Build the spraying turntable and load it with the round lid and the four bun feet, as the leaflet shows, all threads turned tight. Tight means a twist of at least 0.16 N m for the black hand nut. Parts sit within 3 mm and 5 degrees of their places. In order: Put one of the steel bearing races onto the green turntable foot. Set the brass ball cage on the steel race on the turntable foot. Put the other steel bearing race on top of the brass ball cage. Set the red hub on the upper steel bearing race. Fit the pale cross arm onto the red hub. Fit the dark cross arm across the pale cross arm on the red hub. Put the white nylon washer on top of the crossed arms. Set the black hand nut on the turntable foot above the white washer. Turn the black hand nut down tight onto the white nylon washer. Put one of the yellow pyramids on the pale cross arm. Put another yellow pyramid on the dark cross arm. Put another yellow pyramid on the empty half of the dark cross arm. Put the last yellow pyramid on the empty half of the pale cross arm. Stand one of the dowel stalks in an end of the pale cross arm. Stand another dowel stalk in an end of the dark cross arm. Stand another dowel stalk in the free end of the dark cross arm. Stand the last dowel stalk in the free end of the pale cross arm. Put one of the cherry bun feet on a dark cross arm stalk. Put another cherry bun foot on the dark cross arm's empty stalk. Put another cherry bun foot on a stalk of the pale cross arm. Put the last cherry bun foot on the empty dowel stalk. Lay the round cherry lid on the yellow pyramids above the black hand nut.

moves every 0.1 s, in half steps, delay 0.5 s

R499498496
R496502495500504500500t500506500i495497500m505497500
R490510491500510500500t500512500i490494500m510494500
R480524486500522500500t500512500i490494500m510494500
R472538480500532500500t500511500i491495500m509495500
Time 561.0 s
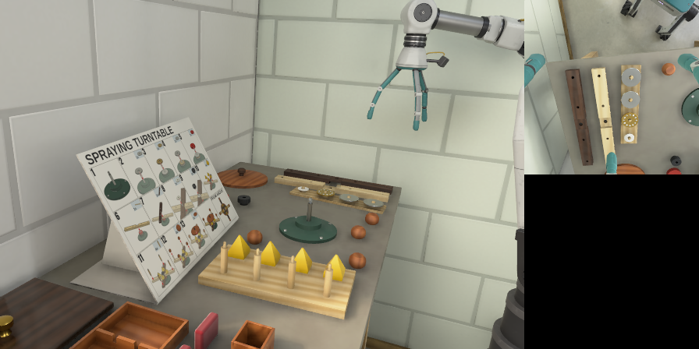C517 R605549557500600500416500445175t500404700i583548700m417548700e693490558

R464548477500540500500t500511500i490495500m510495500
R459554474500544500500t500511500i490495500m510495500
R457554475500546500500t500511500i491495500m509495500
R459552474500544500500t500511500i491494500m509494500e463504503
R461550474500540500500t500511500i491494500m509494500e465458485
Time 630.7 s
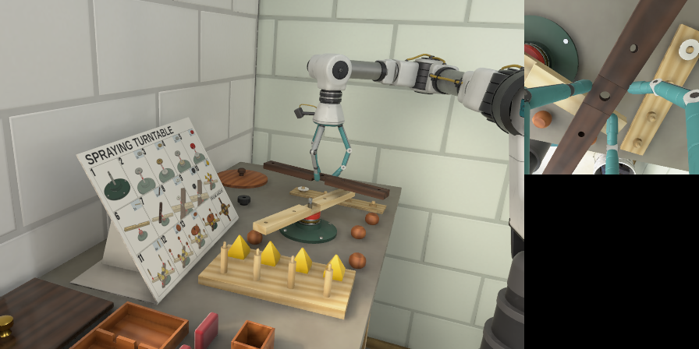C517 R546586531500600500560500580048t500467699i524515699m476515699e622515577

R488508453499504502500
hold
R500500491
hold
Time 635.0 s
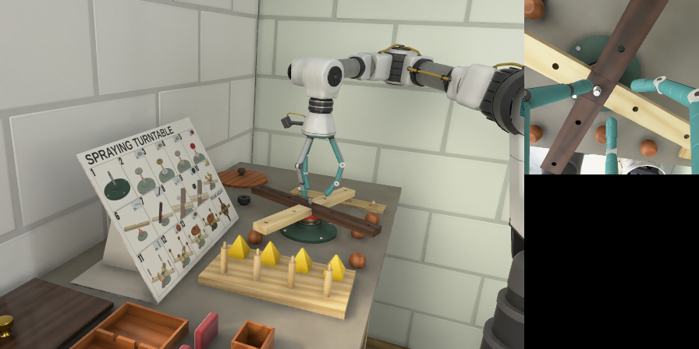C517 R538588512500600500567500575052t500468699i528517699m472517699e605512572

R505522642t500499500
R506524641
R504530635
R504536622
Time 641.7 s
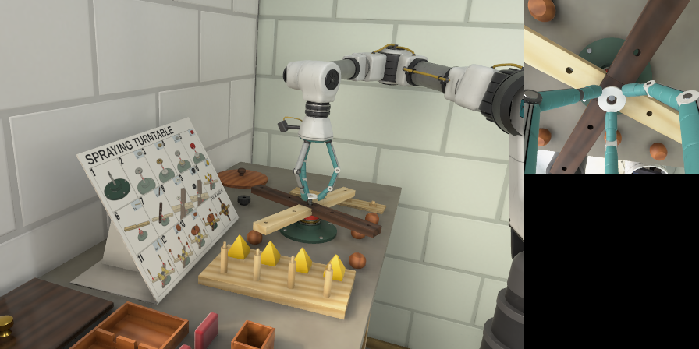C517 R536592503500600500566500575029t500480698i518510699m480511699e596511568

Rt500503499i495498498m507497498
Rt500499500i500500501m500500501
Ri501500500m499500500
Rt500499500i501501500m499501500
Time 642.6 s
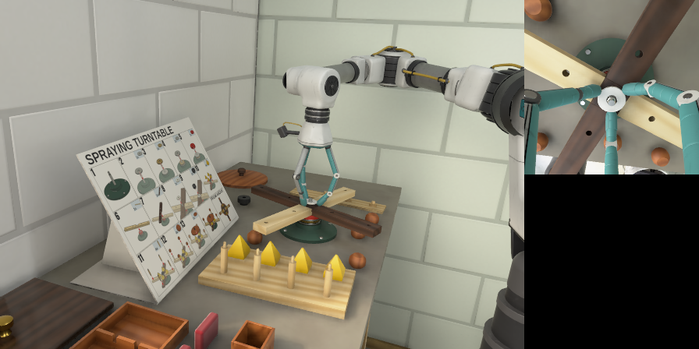C517 R536594503500600500567500575033t500479699i520511699m479512700e596513568

Rm499501500
Rt500499500i501501501
hold
hold
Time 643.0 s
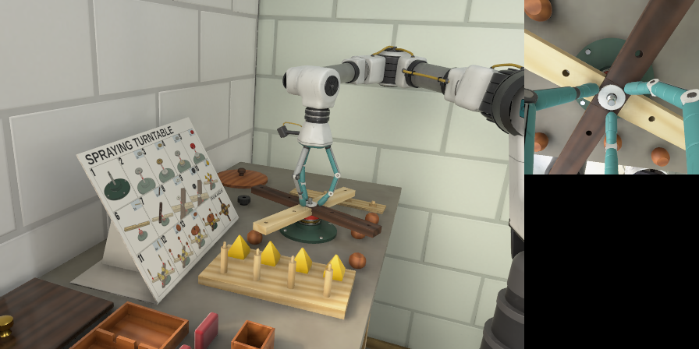C517 R536594503500600500567500575041t500474699i523513699m476514699e596513568

R500478500
R494460503t500499500m499500500
R475444523500496500500
R450442544500492500500e503482499
R426454568500486500500e496484495
R410472582500484500500
R404486590502482501500
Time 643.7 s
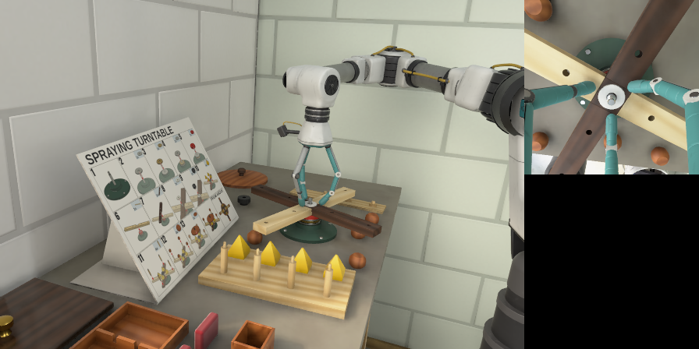C517 R535592504500600500566500575047t500470699i526515700m474515700e596512568

R399496594502482501500
R398500596502482501500
R398504596502482501500
R399512594501482503500
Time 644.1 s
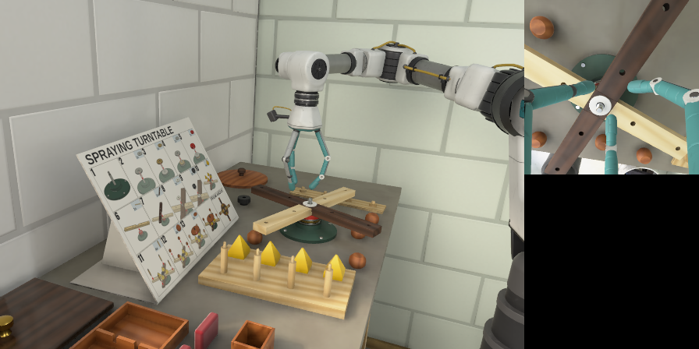C517 R527585511500600500563500578047t500469699i526515700m474515700e596510568

R404526590501482503500
R418548575501486503500
R436568557503488504500e459528474
R461572536
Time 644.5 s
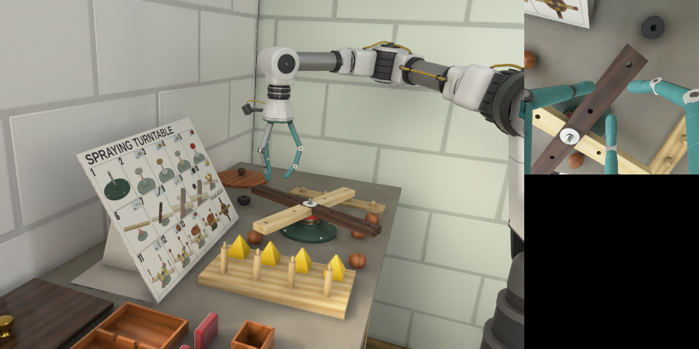C517 R511585526501600499555500584047t500469699i526515700m474515700e592510566

R482562518
R495540504
hold
R501506498500500500500
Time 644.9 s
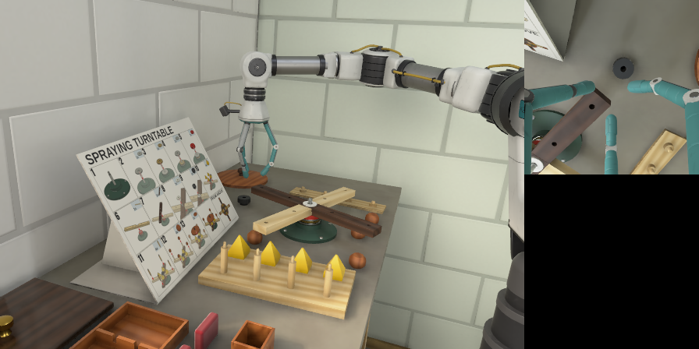C517 R495592541501600499546500589047t500469699i526515700m474515700e582514560

hold
hold
hold
R504508497
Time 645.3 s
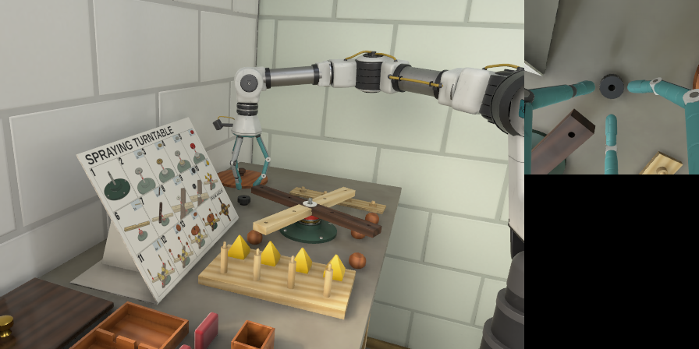C517 R492600543500600500545500589047t500469699i526515700m474515700e580517559

R504520497
R504536497
R503544499
R504544497
R504538497
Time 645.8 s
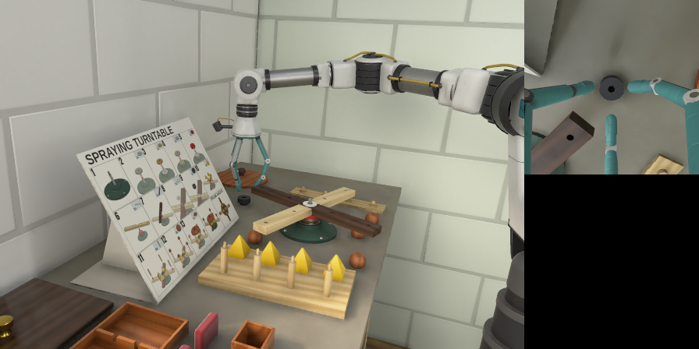C517 R492600544500600500545500589047t500469699i526515700m474515700e580517559

R504524497
hold
hold
Rt500503500i497498500m503499500
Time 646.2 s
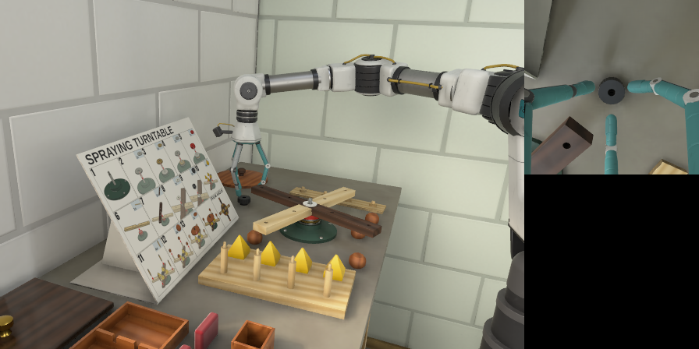C517 R492606544500600500545500589047t500469699i526515700m474515700e580520559

R501498498t500508500i492496500m508496500
Rt500512500i489494500m511494500
Rt500503500i498499500m501499500
Rt500505498i493496497m507496497
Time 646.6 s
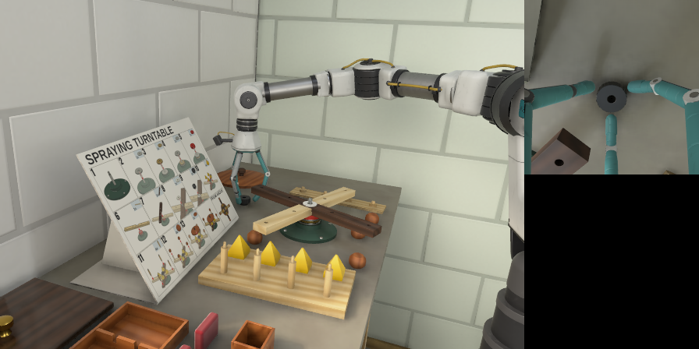C517 R493611544500600500545500589047t500469699i526515700m474515700e580521559

Rt500510496i485491494m515491494
Rt500516495i479487492m521488492
hold
hold
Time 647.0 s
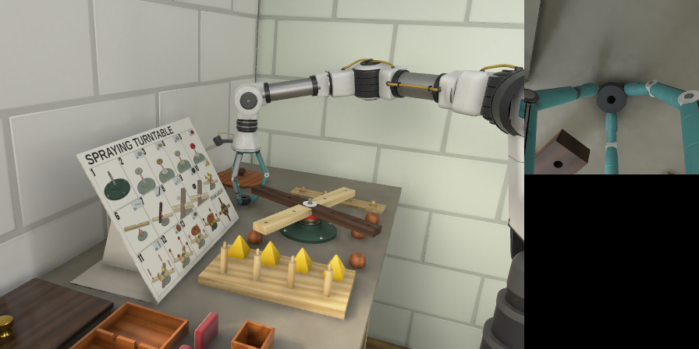C517 R493611544500600500545500589034t500477700i520512700m480512700e580521559

R502476496i479488492m519490493
R504450497
R504414497
R508390493
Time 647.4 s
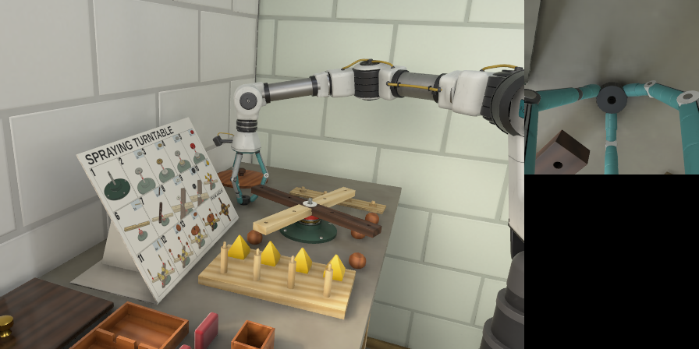C517 R492611544500600500545500589031t500478699i519511699m481510699e579522559

R525380474
R549388453
R575416429e547460527
R595446412
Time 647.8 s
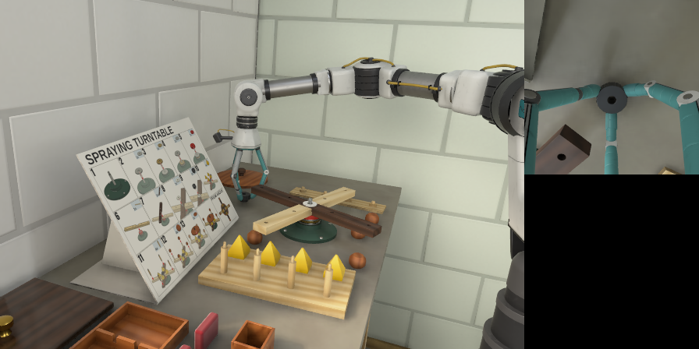C517 R493605544500600500545500589030t500478699i519511699m481510699e580519559

R607474403
R613490396i479487492m520491493
R613498396
R613500396
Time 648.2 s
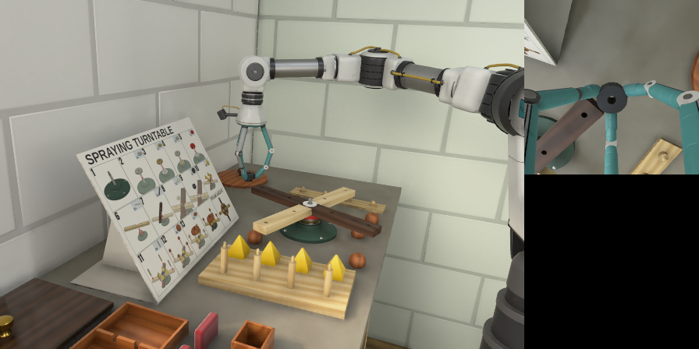C517 R498588538500600500545500589030t500478698i519511699m481510699e585512562

R609500399
R601500406e521500511
R585500420e514498507
R565500439e509498505
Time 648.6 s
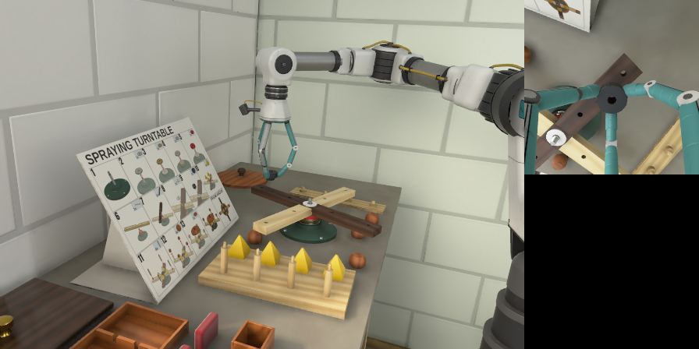C517 R515585523499600500545500589030t500478698i519511699m482511699e593510566

R540498462e507498504
R522498480
hold
hold
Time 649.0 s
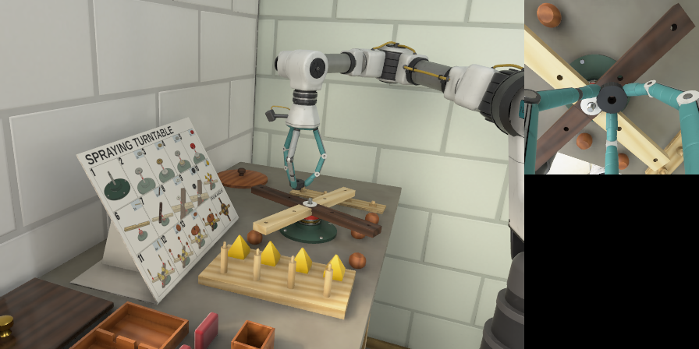C517 R531585508499600500545500589030t500478698i519511699m482511699e596510568

hold
hold
R502500496
R502502496
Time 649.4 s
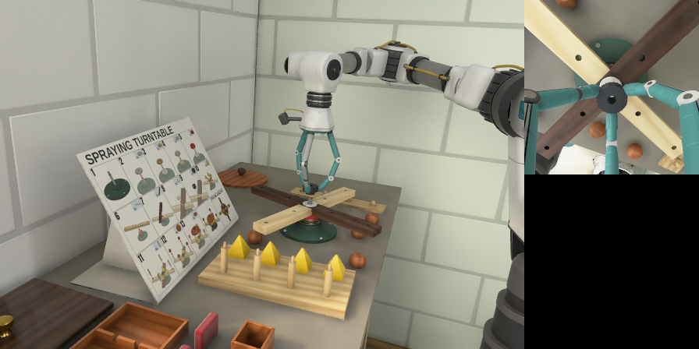C517 R536585503500600500545500589030t500478698i519511699m482511699e597509568

R502510496
R502516496
R502522496
R501522498
R503516499
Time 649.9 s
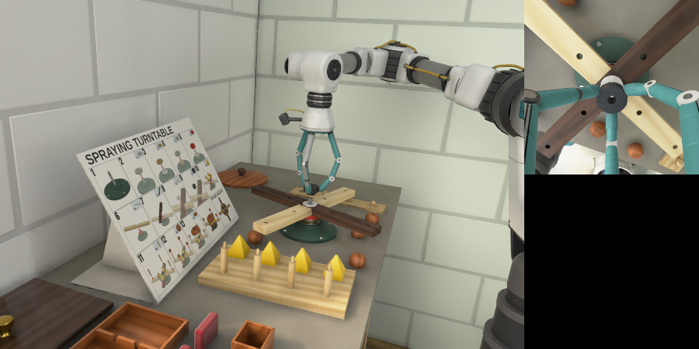C517 R536586503500600500545500589030t500478698i519511699m482511699e596509568

hold
hold
hold
R501500498500544500500
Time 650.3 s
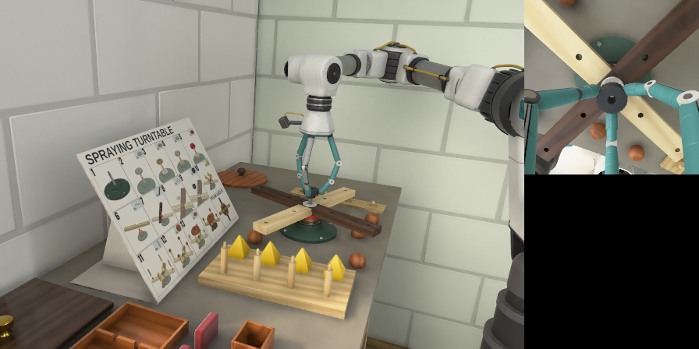C517 R536589503500600500545500589030t500478698i519511699m482511699e596510568

R501500498500588500500
R501500498500626500500i478489492m519491494e505500503
R501500498500642500500
R501498498500650500500
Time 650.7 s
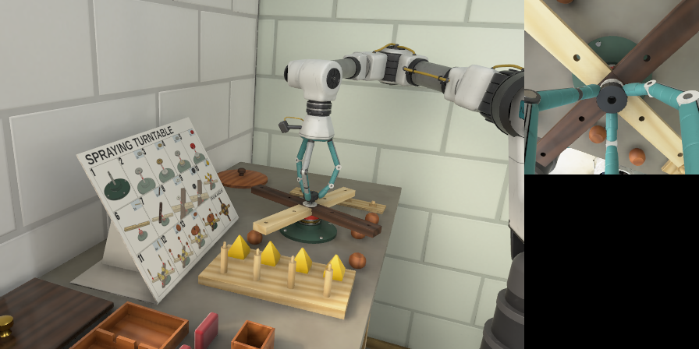C517 R536590503500600500545500589030t500478698i519511699m482511699e596511568

R501498498501652498500e504496502
R501500498501652498500
R503500499501652498500
R503500499500652500500e503494499
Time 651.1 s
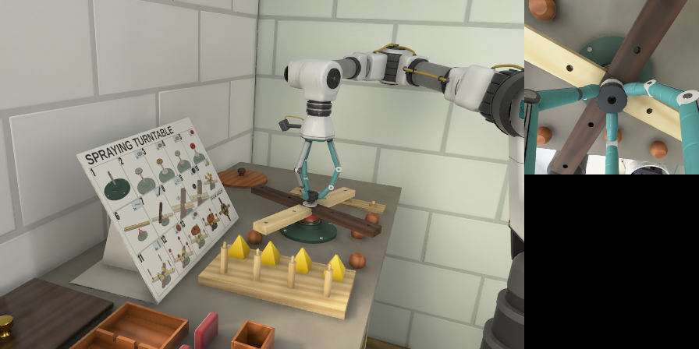C517 R536590503500600500580500560030t500478699i519511699m482511699e596511568

R503500499500654500500
R504498497500654500500
R504500497501652498500
R504500497501652498500e504496502
